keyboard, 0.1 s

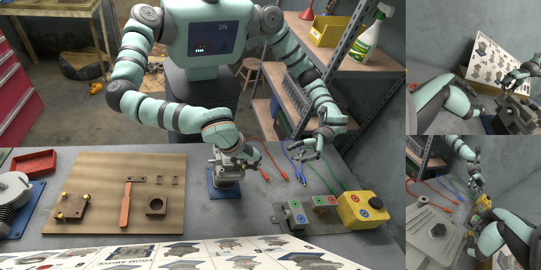R 149 517 369, -1 100 0, 100 1 -3, 3, tips 14 27 91, 15 49 93, 6 37 62. L 314 521 439, -96 26 -8, -9 0 100, 12, tips 13 -22 104, 13 -56 105, 5 -37 62. Base. Camera 678, 4 72 69, 100 -6 0

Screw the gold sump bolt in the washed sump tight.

R> a1 e13 x3 thumb 0 3 -1 index 1 -2 -2 middle 0 0 -1
